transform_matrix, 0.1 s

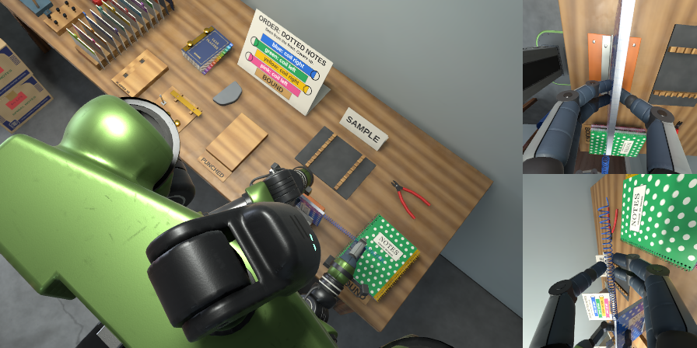R 371 -101 170, 87 0 -49, -49 -4 -87, 8, tips 0 -13 145, 12 12 146, -12 12 146. L 375 125 136, 0 -1 -100, 100 -3 0, 2, tips 0 15 144, 12 -4 145, -12 -4 145. Base. Camera 33 -53 1336, 26 23 -94, 65 -76 -1
right matrix: 0.020 -0.491 0.871 0.371 -0.999 -0.035 0.004 -0.101 0.029 -0.870 -0.492 0.170; gripper: 0.008; thumb: 0.000 -0.013 0.145; index: 0.012 0.012 0.146; middle: -0.012 0.012 0.146
left matrix: 0.031 1.000 0.002 0.375 0.999 -0.031 -0.012 0.125 -0.012 0.002 -1.000 0.136; gripper: 0.002; thumb: 0.000 0.015 0.144; index: 0.012 -0.004 0.145; middle: -0.012 -0.004 0.145
base: 0.000 0.000 0.000

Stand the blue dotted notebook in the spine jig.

right matrix: 0.020 -0.491 0.871 0.373 -0.999 -0.036 0.003 -0.099 0.030 -0.870 -0.492 0.170; gripper: 0.000; thumb: 0.000 -0.006 0.142; index: 0.012 0.008 0.145; middle: -0.012 0.006 0.144
left matrix: 0.031 1.000 0.004 0.375 0.999 -0.031 -0.012 0.125 -0.012 0.004 -1.000 0.135; gripper: 0.000; thumb: 0.000 -0.005 0.134; index: 0.012 0.009 0.139; middle: -0.012 0.011 0.138
